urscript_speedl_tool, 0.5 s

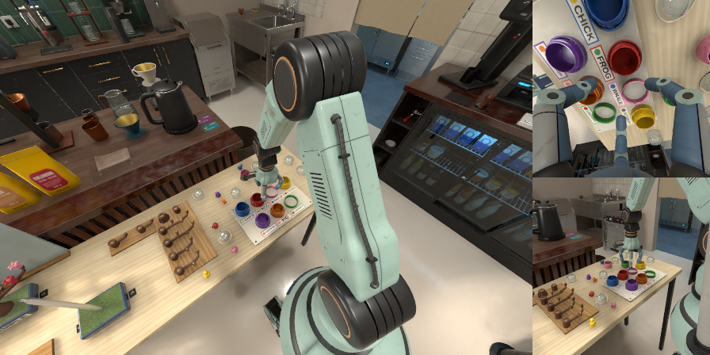R 3 660 459, 1 100 0, 22 0 98, 76, tips 0 -46 147, 40 23 146, -39 23 146. Base. Camera 754, 0 78 62, 100 0 0

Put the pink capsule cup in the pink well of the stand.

speedl(in_tool([0.172, 0.146, 0.001, 0.00, 0.00, -0.35]), a=5)
rq_move(119)
set_thumb([0.000, 0.000, 0.000])
set_index([0.000, 0.000, 0.000])
set_middle([0.000, 0.000, 0.000])
set_base([0.000, 0.000, 0.000])
